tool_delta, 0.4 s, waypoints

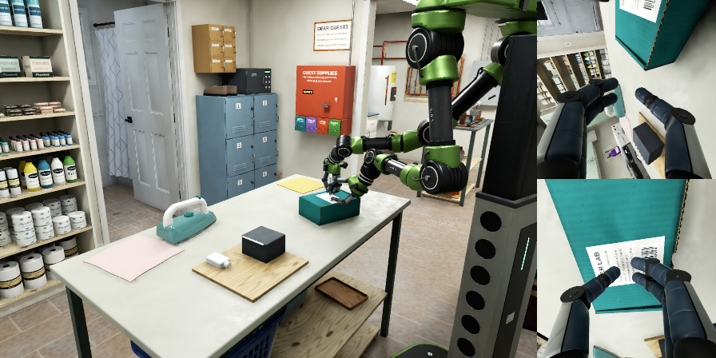R 289 550 1600, 0 100 0, 52 0 -86, 14, tips 0 -17 146, 12 14 147, -12 15 147. L 271 507 1442, -74 46 49, 26 87 -42, 23, tips 0 20 146, 12 -19 147, -12 -19 146. Base. Camera 671, 0 29 96, 100 0 0

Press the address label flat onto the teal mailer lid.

R500520515501500500498t500501500i500500500m500500500 L488500499500499500501t500500500i500500500m500501500 B500500500
